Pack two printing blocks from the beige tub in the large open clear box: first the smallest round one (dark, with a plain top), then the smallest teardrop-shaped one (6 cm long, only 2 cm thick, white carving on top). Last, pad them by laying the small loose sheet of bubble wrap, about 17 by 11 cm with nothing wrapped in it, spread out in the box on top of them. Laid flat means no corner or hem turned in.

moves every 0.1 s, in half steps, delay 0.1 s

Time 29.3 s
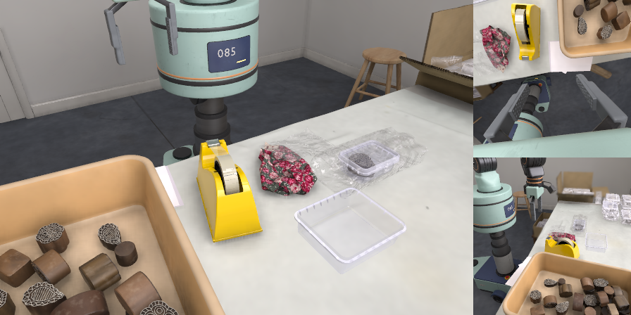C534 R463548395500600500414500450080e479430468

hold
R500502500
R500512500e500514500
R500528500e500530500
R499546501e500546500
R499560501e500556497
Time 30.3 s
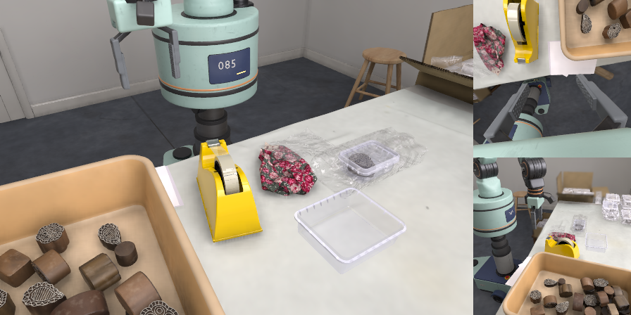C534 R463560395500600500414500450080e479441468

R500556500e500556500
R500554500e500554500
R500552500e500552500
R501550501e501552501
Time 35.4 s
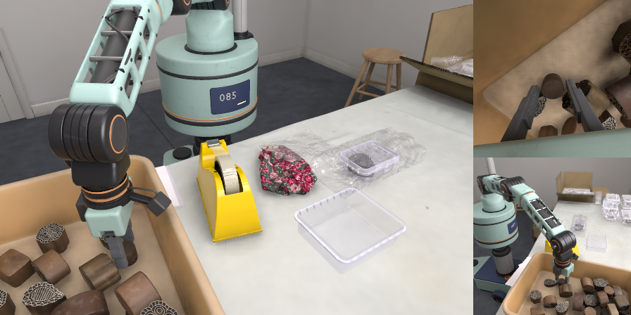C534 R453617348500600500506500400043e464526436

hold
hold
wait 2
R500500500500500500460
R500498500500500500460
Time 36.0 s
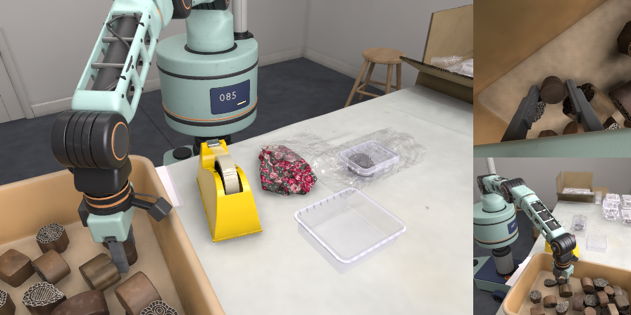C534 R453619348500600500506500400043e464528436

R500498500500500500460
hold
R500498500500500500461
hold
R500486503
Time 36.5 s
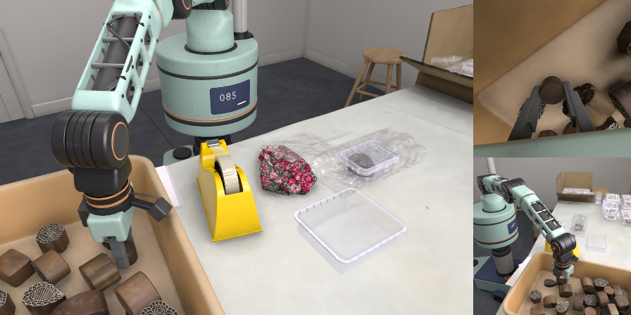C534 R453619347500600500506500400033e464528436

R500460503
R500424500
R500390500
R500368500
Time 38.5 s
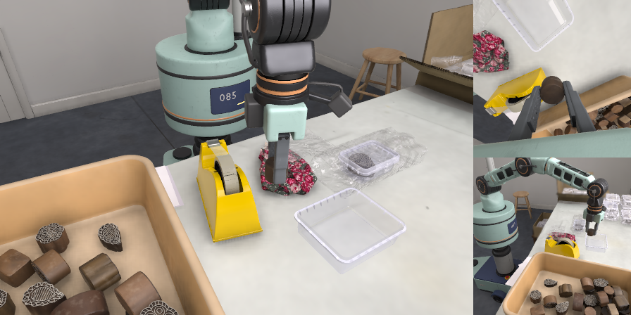C534 R517581353500600500509500400033e496503443

R616558509
R586578508
R557586504
R530578504
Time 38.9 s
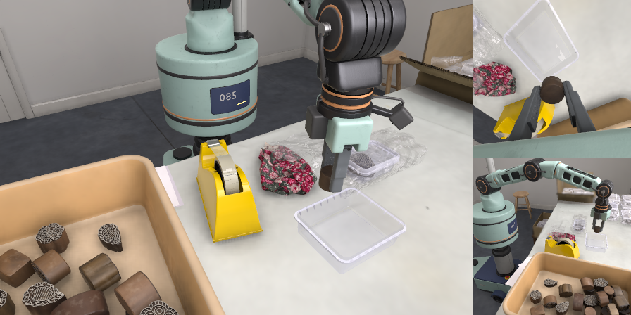C534 R536588355500600500509500400033e507512442

R513560501
R504542501
R503522500
hold
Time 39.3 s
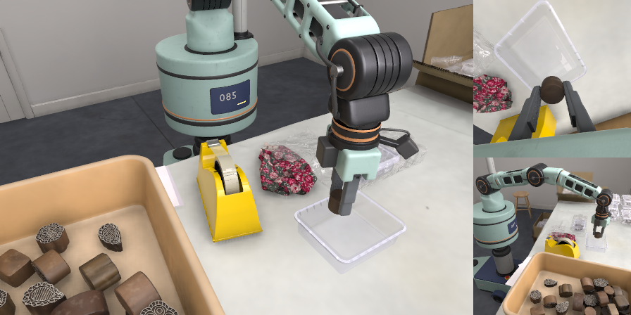C534 R540599355500600500509500400033e509518441

hold
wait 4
R499498501
hold
hold
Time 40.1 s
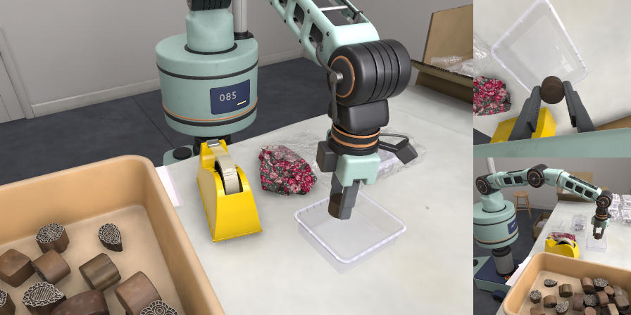C534 R541601355500600500509500400033e509519441

hold
R501518501
R506540503
R507562504
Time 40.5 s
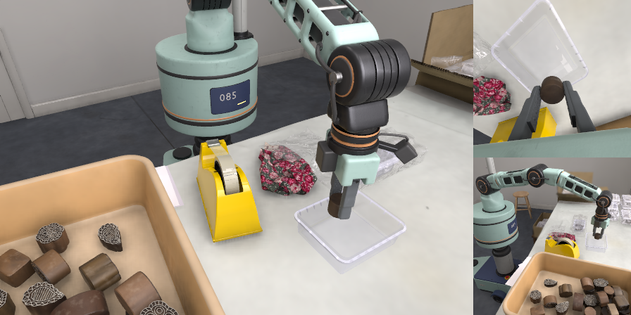C534 R540601355500600500509500400033e509519441

R507570504
R503570503
R501564501
R500554500
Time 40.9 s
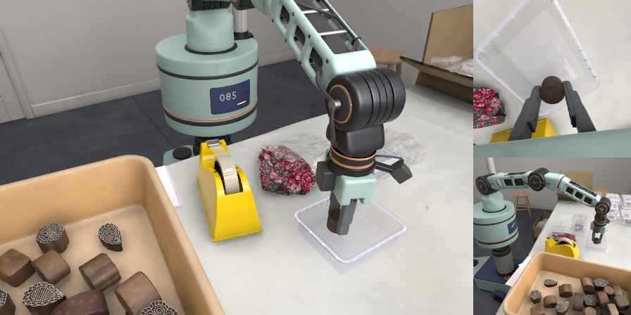C534 R541611355500600500509500400033e510525440

R500540500
R500524500
hold
hold
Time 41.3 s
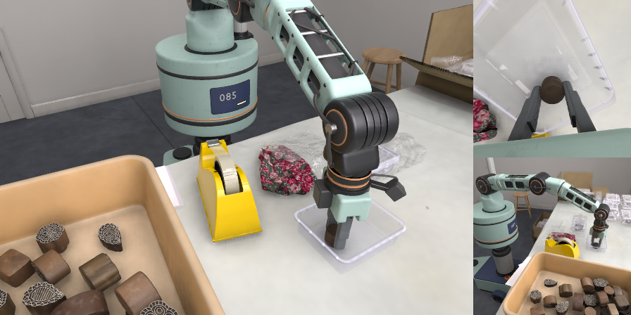C534 R541619355500600500509500400033e510530440

hold
R501500501500498500514
hold
hold
R499500501500500500500
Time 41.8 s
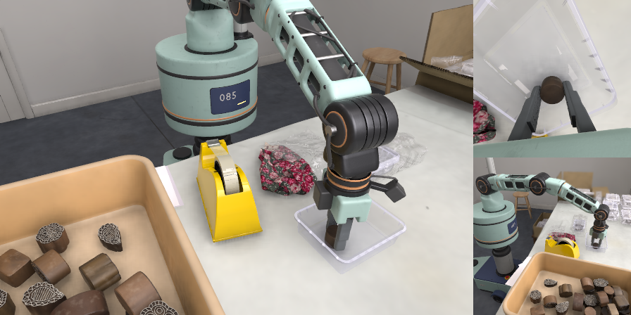C534 R542619355500600500510500400033e510530440

hold
hold
hold
hold
R500484500
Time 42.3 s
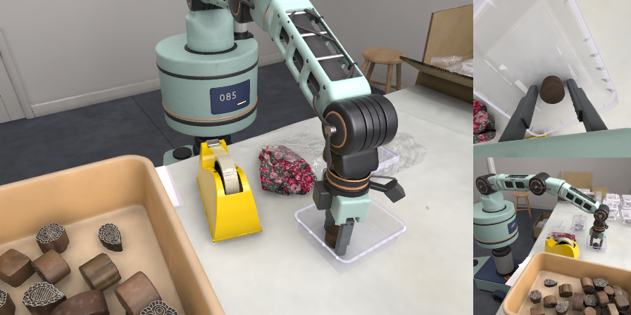C534 R541620355500600500510500400047e510530440

R500460500
R500426500
R500394500
R499372501501508501500
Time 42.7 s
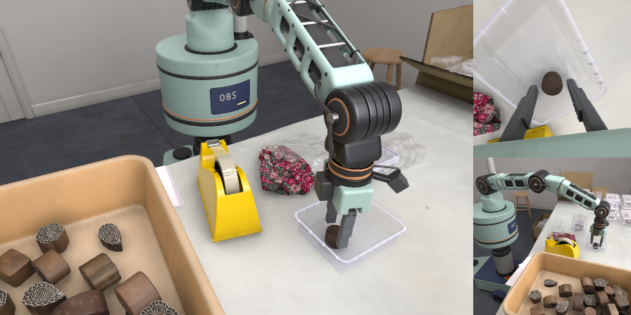C534 R541613355500600500510500400047e510527440

R499360501502520504500
R486366503503532506500
R462382502503540508500
R428408503504544510500
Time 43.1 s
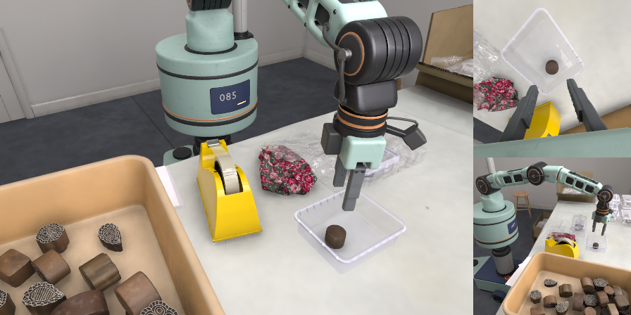C534 R541592356498600501499501400047e510516442

R394436501504544510500
R374460501504540507500
R360480502504538507500
R354492502504538507500
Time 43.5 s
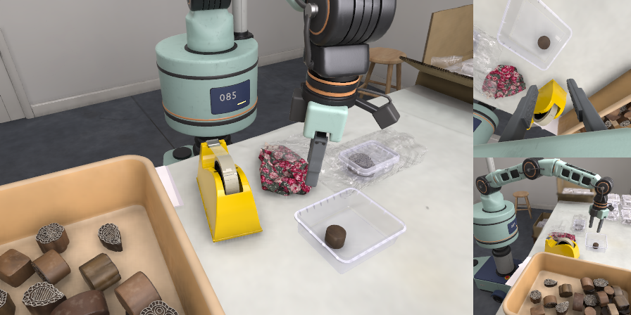C534 R524581355494600504475502403047e505508443

R353498500504538507500
R352500502504538507500
R352498502503538508500
R353498503503538508500
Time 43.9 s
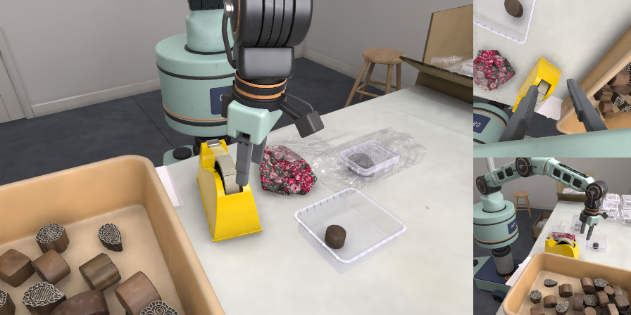C534 R501581355492599508455503411047e495504442

R354498502503538508500
R354498502503538508500
R354498502504538507500
R356506503504540507500
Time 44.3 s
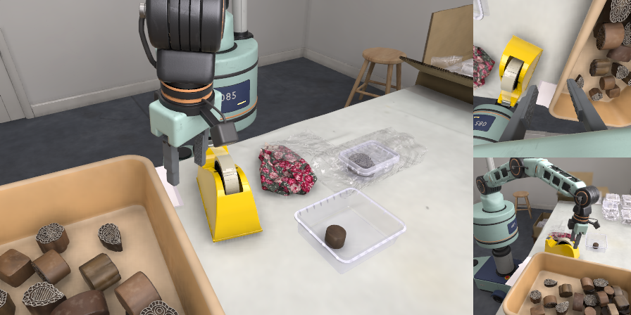C534 R478581355489599511437502422047e485504441

R357516502503540508500
R370538503503536508500
R388560501502528507500
R414578503502518504500
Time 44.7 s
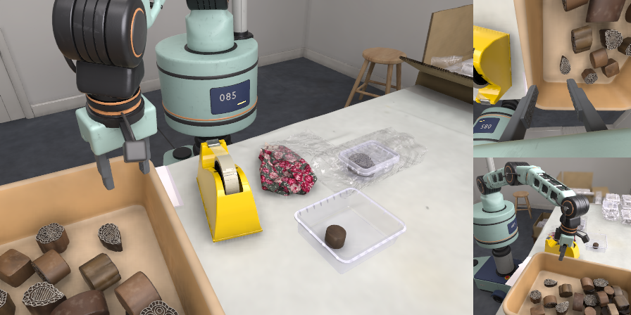C534 R455584355488598516422501437047e474511439

R439584503
R463574504
R479556505
R487540502
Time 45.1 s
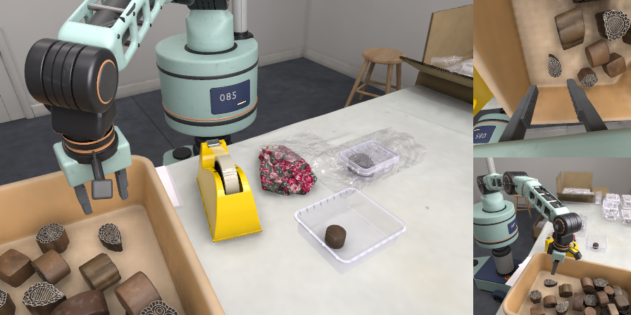C534 R446597355488598517419500442047e468520437

R493522502
R494510500
R496502502
hold
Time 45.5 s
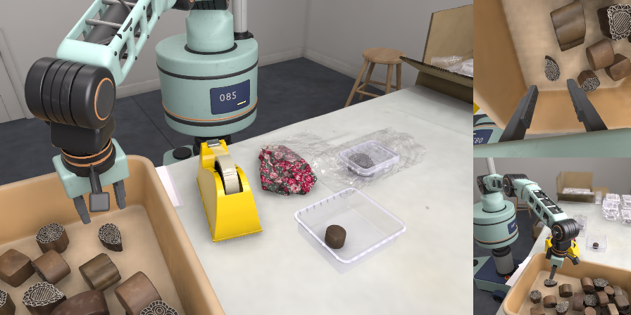C534 R444601356488598517418500442047e467523436

hold
R506498500
R507498498
hold
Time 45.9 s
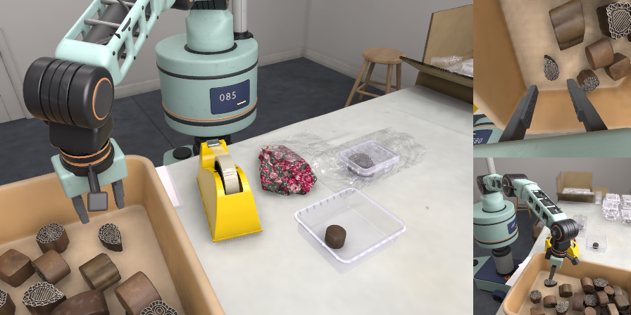C534 R444601356488598517419500442047e467523437

hold
R499518504
R495536509500498500500
R493550513
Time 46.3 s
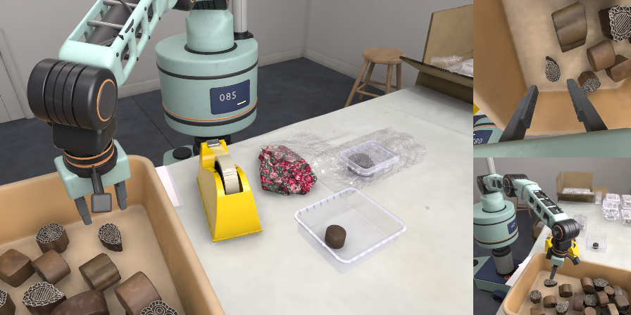C534 R445602356488598517419500442047e468523436

R492550511
R495546511
R495544509
R495544509
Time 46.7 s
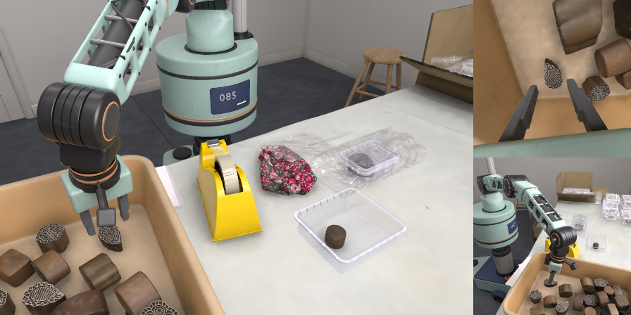C534 R444610357487598517419500441047e467524436

R495542509
R496540507
R496534507
R497522506
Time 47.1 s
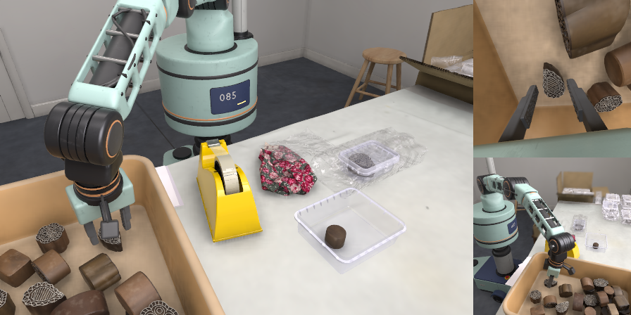C534 R443617359487598517419500441047e467526436

R497512503
hold
R500500500
hold
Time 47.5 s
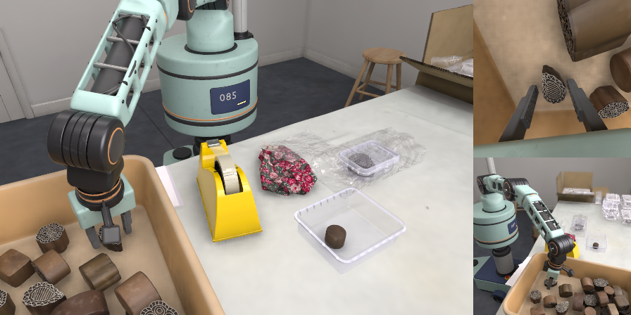C534 R443619359487598517419500441047e467527436

hold
hold
hold
Re506500500
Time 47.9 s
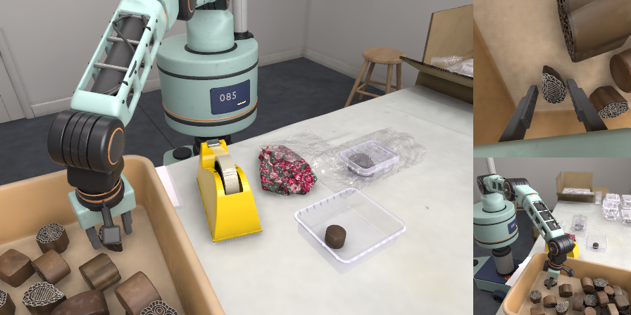C534 R443619359487598517419500441047e467527436

R496500504
hold
R497498503
R503498500
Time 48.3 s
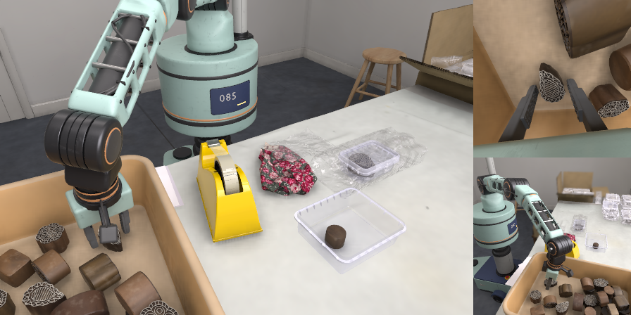C534 R442619360488598517419500441047e467527436

R504498498
R504498498
R503498500500498500460
R500498500500500500460
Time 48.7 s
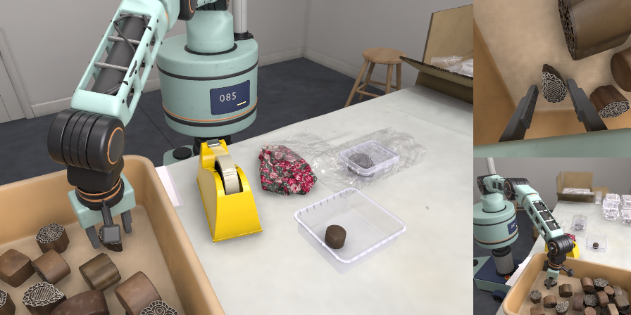C534 R443619359487598517419500441047e468527436

R497500500500500500460
R496498502500500500460
hold
hold
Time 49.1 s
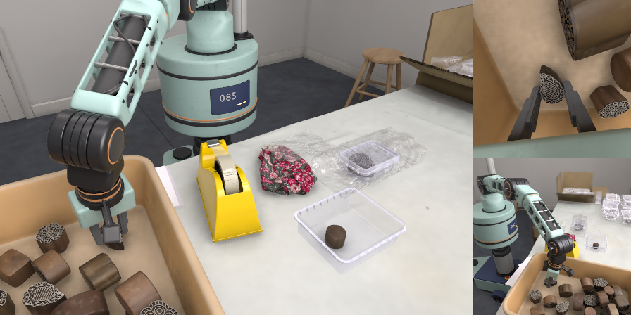C534 R443619359487598517420500441033e468527436

R501484499
R504460496
R510424493
R514392488
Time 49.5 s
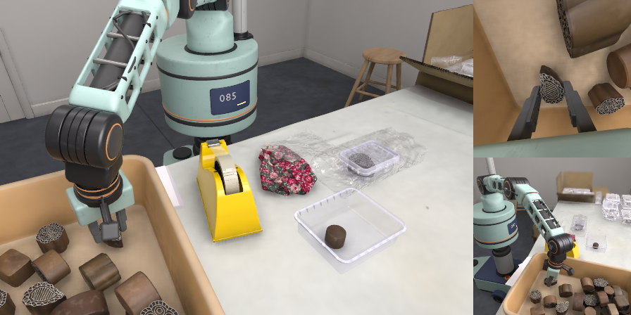C534 R443616359487598517420500440033e468526436

R518370487500492500500
R518360484500478500500
R529368487501466499500
R546384489501456499500
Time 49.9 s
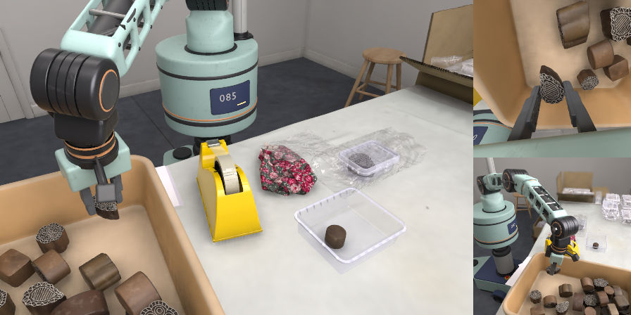C534 R446596357486598516424500435033e469518437

R575410494500454500500
R606436499500454500500
R629460504500456500500
R642480508500458500500
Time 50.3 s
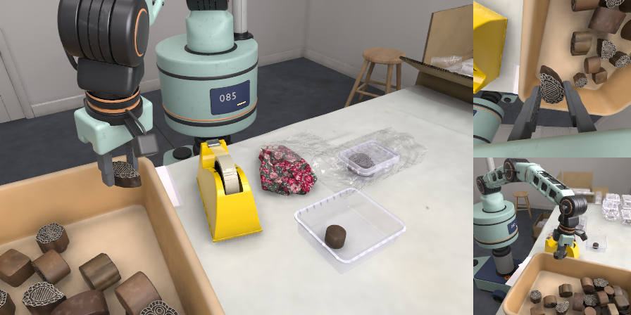C534 R458582356483598512442500419033e475507440

R646492510500458500500
R647496511500458500500
R646498510500458500500
R646500510500458500500
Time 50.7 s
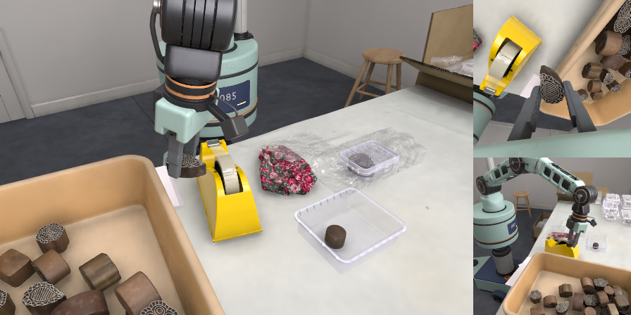C534 R481580357481598508463500407033e487500444

R647498511499458499500
R649498509499458499500
R649498509500458500500
R649498509501456499500
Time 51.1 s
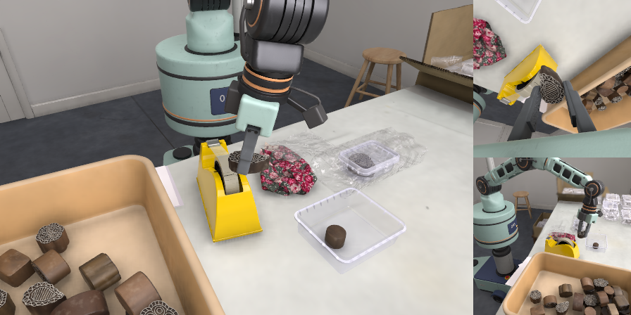C534 R504580359480598503485500401033e498498446

R647500511500456500500
R646498510500458500500
R646502510499456499500
R643510510500454500500
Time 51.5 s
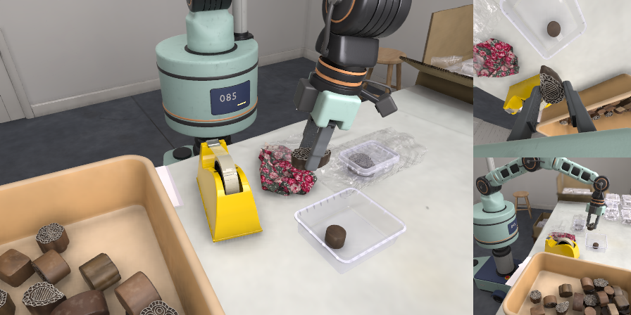C534 R529580360479598498509500400033e509500448

R626532507500458500500
R602558503500466500500
R566578500500478500500
R535586498499488499500
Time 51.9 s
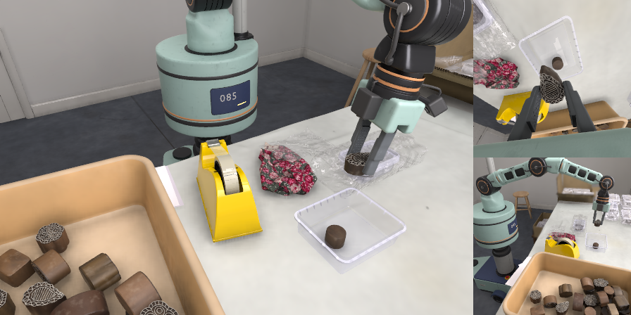C534 R548586361480598494531500405033e519508448

R514578497
R499562499
R494540497
R499524499
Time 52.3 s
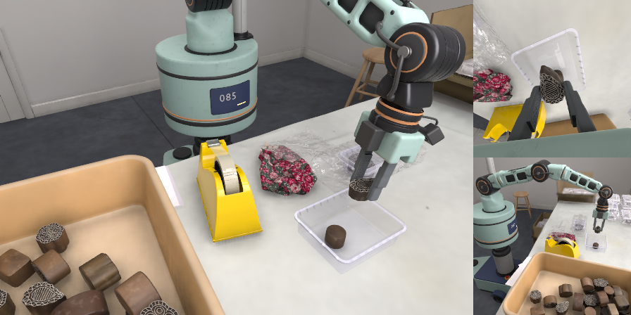C534 R550598361481598492534499406033e521515447

hold
R504502498
hold
hold
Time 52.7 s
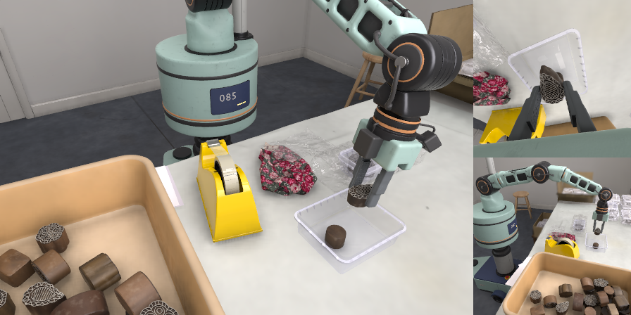C534 R551600361481598492535499406033e521517447

R499498501
hold
hold
hold
